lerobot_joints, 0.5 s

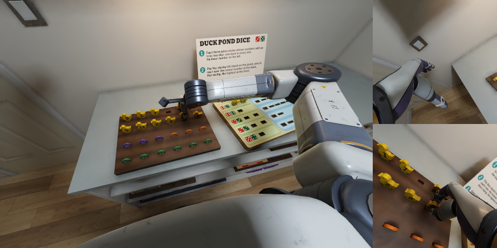R joints 90 42 -97 121 50 -79 85, 521 -111 857, 0 0 -100, 100 0 0, 8, tips 15 34 125, 24 56 126, 6 57 126, -9 41 58, -21 40 53. L joints 118 50 -74 69 81 -96 18, 607 380 1218, 0 0 -100, -100 0 0, 96, tips 15 12 123, 21 -106 124, 4 -106 125, -13 -107 122, -28 -104 102. Torso joints 586. Base. Head -15 51. Camera 124 -19 1292, 61 -16 -78, -25 -97 0
{"right_j1.pos": 90.1, "right_j2.pos": 41.5, "right_j3.pos": -96.5, "right_j4.pos": 120.7, "right_j5.pos": 49.9, "right_j6.pos": -79.0, "right_j7.pos": 84.7, "right_grip.pos": 8, "right_thumb_x.pos": 15.3, "right_thumb_y.pos": 33.8, "right_thumb_z.pos": 124.5, "right_index_x.pos": 24.4, "right_index_y.pos": 56.3, "right_index_z.pos": 125.8, "right_middle_x.pos": 6.4, "right_middle_y.pos": 56.7, "right_middle_z.pos": 125.9, "right_ring_x.pos": -9.5, "right_ring_y.pos": 40.7, "right_ring_z.pos": 57.5, "right_little_x.pos": -21.3, "right_little_y.pos": 40.4, "right_little_z.pos": 52.6, "left_j1.pos": 118.1, "left_j2.pos": 49.8, "left_j3.pos": -74.3, "left_j4.pos": 68.6, "left_j5.pos": 81.4, "left_j6.pos": -96.1, "left_j7.pos": 17.5, "left_grip.pos": 100, "left_thumb_x.pos": 15.1, "left_thumb_y.pos": 12.0, "left_thumb_z.pos": 123.1, "left_index_x.pos": 21.1, "left_index_y.pos": -105.7, "left_index_z.pos": 124.2, "left_middle_x.pos": 4.0, "left_middle_y.pos": -106.2, "left_middle_z.pos": 125.3, "left_ring_x.pos": -12.5, "left_ring_y.pos": -106.9, "left_ring_z.pos": 121.5, "left_little_x.pos": -28.1, "left_little_y.pos": -104.4, "left_little_z.pos": 102.2, "t1.pos": 586.1, "forward.pos": 0.0, "left.pos": 0.0, "turn_left.pos": 0.0, "pan.pos": -14.6, "tilt.pos": 51.2}

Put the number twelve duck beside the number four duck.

{"right_j1.pos": 98.0, "right_j2.pos": 55.3, "right_j3.pos": -93.9, "right_j4.pos": 124.1, "right_j5.pos": 60.5, "right_j6.pos": -76.1, "right_j7.pos": 71.3, "right_grip.pos": 0, "right_thumb_x.pos": 16.3, "right_thumb_y.pos": 43.0, "right_thumb_z.pos": 122.2, "right_index_x.pos": 23.2, "right_index_y.pos": 50.7, "right_index_z.pos": 123.9, "right_middle_x.pos": 6.0, "right_middle_y.pos": 52.5, "right_middle_z.pos": 123.6, "right_ring_x.pos": -10.5, "right_ring_y.pos": 41.7, "right_ring_z.pos": 56.5, "right_little_x.pos": -21.3, "right_little_y.pos": 41.4, "right_little_z.pos": 51.6, "left_j1.pos": 118.8, "left_j2.pos": 49.1, "left_j3.pos": -74.3, "left_j4.pos": 67.3, "left_j5.pos": 81.3, "left_j6.pos": -96.6, "left_j7.pos": 17.0, "left_grip.pos": 100, "left_thumb_x.pos": 15.1, "left_thumb_y.pos": 12.0, "left_thumb_z.pos": 123.1, "left_index_x.pos": 21.1, "left_index_y.pos": -105.7, "left_index_z.pos": 124.2, "left_middle_x.pos": 4.0, "left_middle_y.pos": -106.2, "left_middle_z.pos": 125.3, "left_ring_x.pos": -12.5, "left_ring_y.pos": -106.9, "left_ring_z.pos": 121.5, "left_little_x.pos": -28.1, "left_little_y.pos": -104.4, "left_little_z.pos": 102.2, "t1.pos": 579.7, "forward.pos": 0.0, "left.pos": -0.2, "turn_left.pos": 0.0, "pan.pos": -14.6, "tilt.pos": 51.2}
